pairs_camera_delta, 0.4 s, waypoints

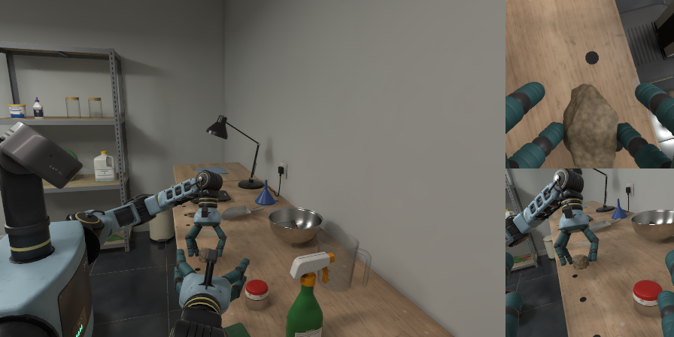R -83 198 589, -4 -16 99, 99 16 6, 112, tips 19 -66 131, 19 66 131, -19 66 131, -19 -66 131. L -142 256 901, 0 97 -25, -100 -1 -2, 68, tips 19 42 131, 19 -42 131, -19 -28 131, -19 29 131. Camera 545, 2 -97 -23

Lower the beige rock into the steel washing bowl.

R: position x=+0 y=+0 z=+0 | L: position x=+82 y=-75 z=+56 rotation rx=-0.5 ry=-31.5 rz=-10.1 grip=+1 index index_x=+0 index_y=+0 index_z=+0 middle middle_x=+0 middle_y=+17 middle_z=-4 ring ring_x=+0 ring_y=-17 ring_z=-4
